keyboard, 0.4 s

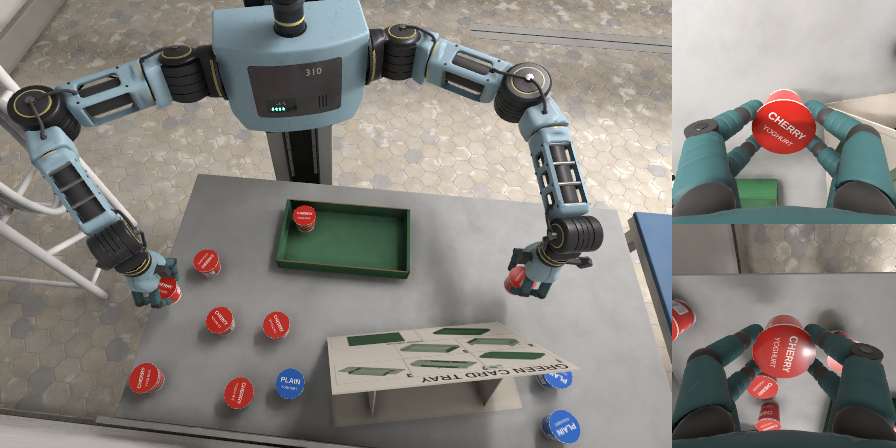R -387 836 302, 0 100 -1, 10 1 99, 37, tips 19 -27 130, 19 27 131, -19 28 131, -19 -28 131. L 433 837 326, 0 100 0, -10 0 -99, 38, tips 19 27 131, 19 -27 131, -19 -27 131, -19 27 131. Base. Camera 1799, 0 87 49, 100 -1 0

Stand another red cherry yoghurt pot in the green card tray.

R> r1 x15 L> r1 s1 x15
